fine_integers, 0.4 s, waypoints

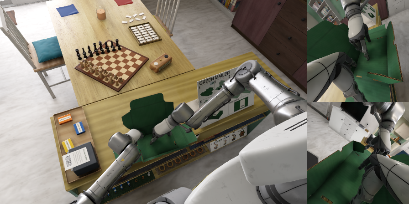R 465 -45 765, 0 2 -100, 4 100 2, 71, tips 9 -11 132, 16 105 136, 7 47 81, -11 43 72. L 484 92 780, -2 3 -100, -57 82 3, 72, tips 9 10 133, 17 -110 135, 6 -47 80, -11 -43 71. Base. Camera 90 241 1779, 50 -29 -82, -43 -90 6
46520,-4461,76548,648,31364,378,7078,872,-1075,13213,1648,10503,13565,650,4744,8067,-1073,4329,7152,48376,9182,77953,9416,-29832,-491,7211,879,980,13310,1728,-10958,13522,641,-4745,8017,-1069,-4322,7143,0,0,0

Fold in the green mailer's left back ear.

46447,-4620,75745,732,31389,387,5594,976,-470,13370,1650,9859,13716,649,4744,8058,-1049,4306,7194,48429,9192,77904,9421,-29826,-493,7390,833,1015,13335,1636,-11523,13315,643,-4742,8014,-1047,-4318,7190,5,1,0
